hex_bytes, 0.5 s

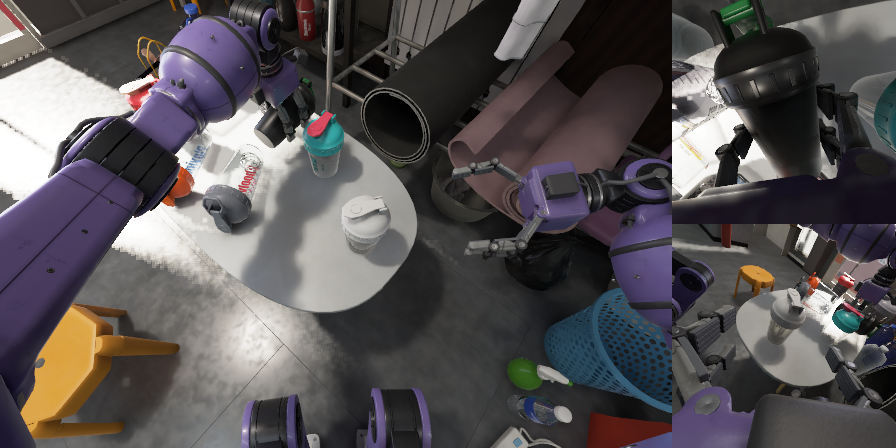R 215 421 250, -95 31 2, -4 -17 98, 127. L -133 513 579, 3 98 18, 77 9 -63, 78. Camera 1025, 0 88 47, 100 0 0

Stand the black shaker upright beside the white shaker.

8008007FF80080080000080D871390835C417E482C
